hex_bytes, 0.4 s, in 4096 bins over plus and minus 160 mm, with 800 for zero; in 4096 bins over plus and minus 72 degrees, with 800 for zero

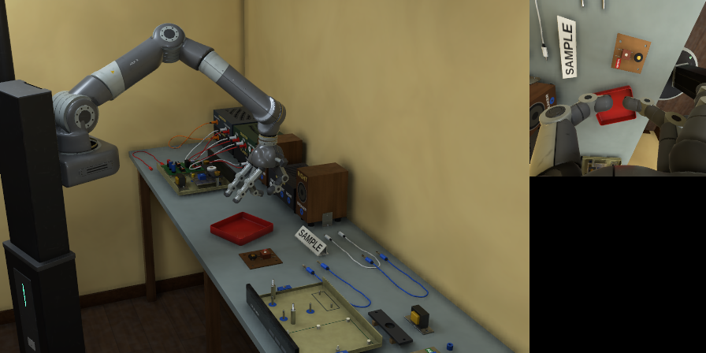R 1 859 2066, -5 100 -3, -85 -6 -52, 14, tips 0 -20 158, 30 124 157, 0 18 160, -30 124 157. Base. Camera 1860, 0 36 93, 100 0 0

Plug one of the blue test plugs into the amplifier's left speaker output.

800800800800800800E6F8008008008008008008008008008008008008EA7EA6BC
